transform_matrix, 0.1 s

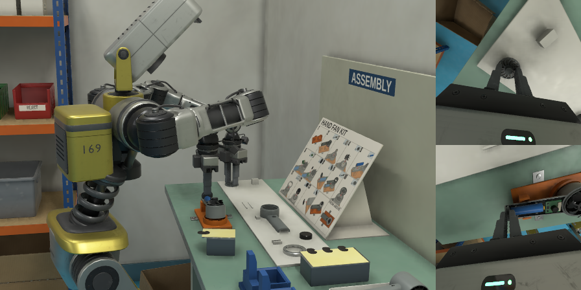R 346 136 65, 0 1 -100, -26 -97 -1, 7. L 527 312 25, 0 0 -100, 26 -97 0, 28. Base. Camera -391 -1391 604, 44 87 -23, 89 -45 1
right matrix: 0.966 -0.260 0.000 0.346 -0.260 -0.965 0.007 0.136 -0.002 -0.007 -1.000 0.065; gripper: 0.007
left matrix: 0.966 0.258 0.004 0.527 0.258 -0.966 -0.003 0.312 0.003 0.004 -1.000 0.025; gripper: 0.028
base: 0.000 0.000 0.000

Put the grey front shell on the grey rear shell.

right matrix: 0.965 -0.260 -0.001 0.346 -0.260 -0.965 0.005 0.136 -0.002 -0.005 -1.000 0.064; gripper: 0.000
left matrix: 0.966 0.259 0.004 0.527 0.259 -0.966 -0.003 0.312 0.003 0.004 -1.000 0.025; gripper: 0.009
